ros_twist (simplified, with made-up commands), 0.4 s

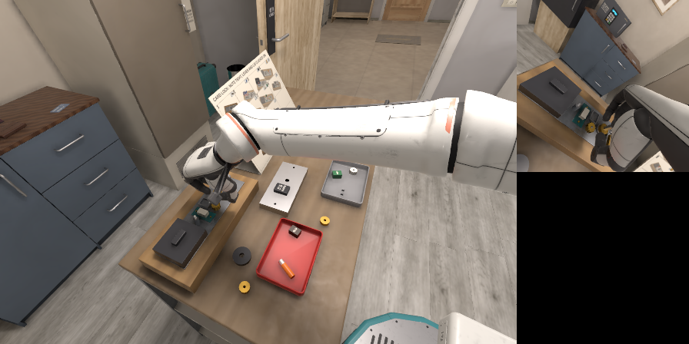R 786 -32 90, 1 -17 -99, 99 10 -1, 16, tips 24 40 154, 25 93 156, 9 62 105, -14 57 94, -30 56 84. Base. Camera 444 241 581, 41 -58 -70, -85 -53 -7

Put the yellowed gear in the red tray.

twist: {linear: {x: 0.002, y: 0.020, z: -0.042}, angular: {x: -0.01, y: -0.01, z: 0.00}}
gripper: {position: 0.013}
thumb: {thumb_x: 0.002, thumb_y: 0.004, thumb_z: 0.000}
index: {index_x: 0.000, index_y: -0.005, index_z: 0.000}
middle: {middle_x: 0.000, middle_y: 0.000, middle_z: 0.000}
ring: {ring_x: 0.000, ring_y: 0.000, ring_z: 0.000}
little: {little_x: 0.000, little_y: 0.000, little_z: 0.000}
cmd_vel: {linear: {x: 0.000, y: 0.000}, angular: {z: 0.000}}
